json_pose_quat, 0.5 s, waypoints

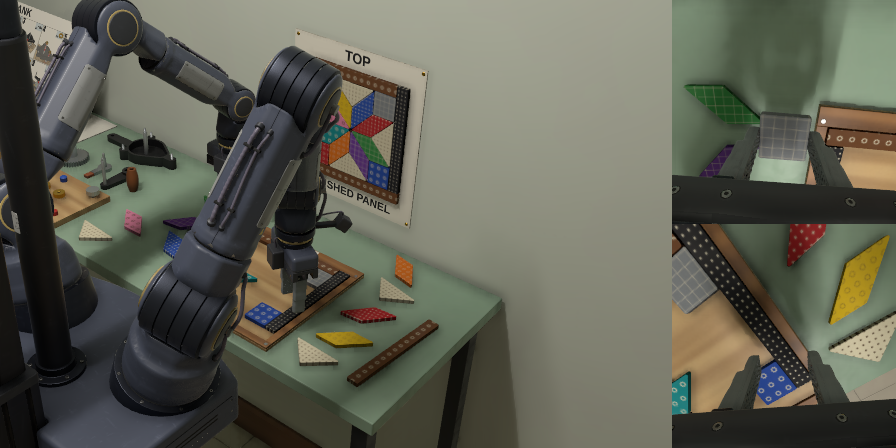R 369 -140 57, 0 0 -100, -49 -87 0, 46. L 540 159 64, 0 0 -100, 2 -100 0, 48. Camera -584 -902 991, 69 49 -54, 61 -79 5
{"right": {"position": [0.369, -0.140, 0.057], "rotation": [0.002, -0.967, 0.255, -0.001], "gripper": 0.046}, "left": {"position": [0.540, 0.159, 0.064], "rotation": [0.000, -1.000, -0.008, -0.001], "gripper": 0.048}}

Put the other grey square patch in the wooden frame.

{"right": {"position": [0.385, -0.245, 0.047], "rotation": [0.000, -0.925, 0.379, -0.001]}, "left": {"position": [0.490, 0.055, 0.043], "rotation": [0.001, -1.000, -0.002, 0.001], "gripper": 0.043}}
